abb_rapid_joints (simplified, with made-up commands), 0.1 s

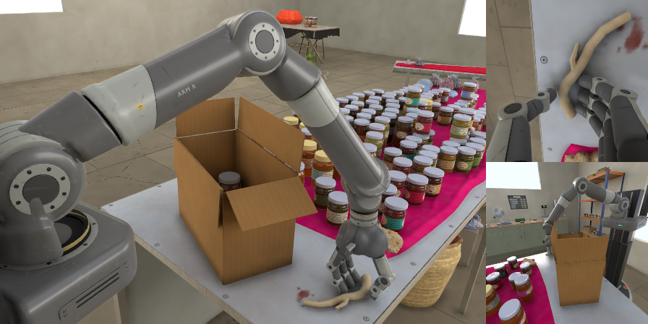R joints 19 63 -15 82 2 40 -125, 599 -340 28, -2 -12 -99, 19 97 -12, 38, tips 0 -32 176, 30 29 178, 0 29 178, -30 29 178. Torso joints 899. Camera -188 -499 687, 77 49 -41, 55 -84 2
MoveAbsJ [19.3,63.2,-15.1,81.6,1.7,40.3,-125.2], v10, fine, tool0;
g_MoveTo 37.8;
Set_thumb [0.0,-31.7,176.2];
Set_index [30.3,29.3,177.9];
Set_middle [0.0,29.3,177.9];
Set_ring [-30.3,29.3,177.9];
Set_torso [898.5];

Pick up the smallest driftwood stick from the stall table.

MoveAbsJ [19.3,63.2,-15.1,81.6,1.7,40.2,-125.2], v10, fine, tool0;
g_MoveTo 28.0;
Set_thumb [0.0,-25.7,176.1];
Set_index [30.3,24.3,177.9];
Set_middle [0.0,24.3,177.9];
Set_ring [-30.3,24.3,177.9];
